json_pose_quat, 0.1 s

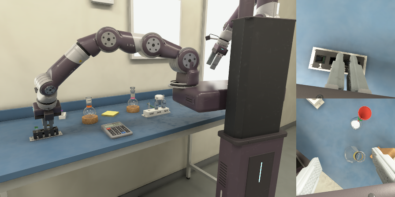R 315 -138 283, 32 27 -91, 90 -40 20, 94. L 211 750 51, 50 12 -86, 25 -97 0, 12. Base. Camera -691 616 348, 92 -33 -22, -34 -94 0
{"right": {"position": [0.315, -0.138, 0.283], "rotation": [0.021, -0.809, -0.549, -0.211], "gripper": 0.094}, "left": {"position": [0.211, 0.750, 0.051], "rotation": [0.032, -0.956, -0.120, -0.265], "gripper": 0.012}, "base": [0.000, 0.000, 0.000]}

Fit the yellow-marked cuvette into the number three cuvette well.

{"left": {"rotation": [0.031, -0.956, -0.120, -0.265], "gripper": 0.026}}
